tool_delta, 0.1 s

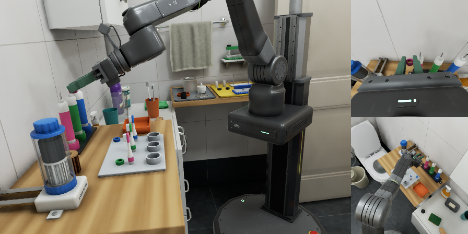R -274 118 660, -90 39 -19, -20 0 98, 19. Camera 313, -2 32 95, 100 7 0

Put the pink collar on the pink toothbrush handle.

R520527524495500502481
